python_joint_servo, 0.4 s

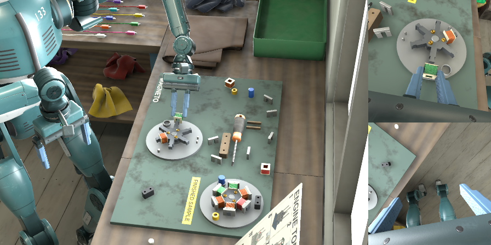R joints 101 31 -93 108 -80 90 -103, 408 -84 256, 0 0 -100, 0 -100 0, 110. L joints 84 101 -130 117 132 -20 -85, 305 352 49, 44 -54 -72, -78 -63 0, 24. Torso joints 393. Base. Camera 1441 -525 1301, -58 46 -67, 65 76 -5
right.servo_j([1.767, 0.542, -1.617, 1.887, -1.394, 1.571, -1.800])
right.gripper.move(0.110)
left.servo_j([1.472, 1.771, -2.275, 2.034, 2.310, -0.356, -1.487])
left.gripper.move(0.024)
torso.move(0.393)
base.move(0.000, 0.000, 0.000)

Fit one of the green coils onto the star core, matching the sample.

left.servo_j([1.500, 1.742, -2.317, 2.028, 2.363, -0.331, -1.525])
left.gripper.move(0.000)
